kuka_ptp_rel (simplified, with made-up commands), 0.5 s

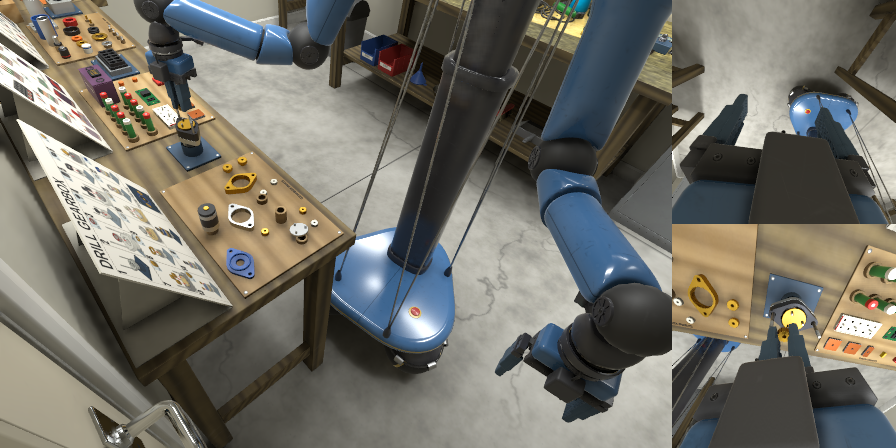R joints 46 16 95 0 -111 -59, 391 -533 968, 0 1 -100, 23 -97 -1, 15. L joints 25 14 90 0 -104 -25, 476 404 924, 0 0 -100, 0 -100 0, 94. Torso joints 788. Base. Camera 832 242 1484, -56 -36 -75, -61 79 7

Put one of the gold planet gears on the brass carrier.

R: PTP_REL {A1 0.58, A2 1.28, A3 -5.07, A4 0.19, A5 3.76, A6 -4.76}
R: GRIP(6.4)
L: PTP_REL {A1 -0.06, A2 0.02, A3 -0.04, A4 -0.03, A5 0.01, A6 0.06}
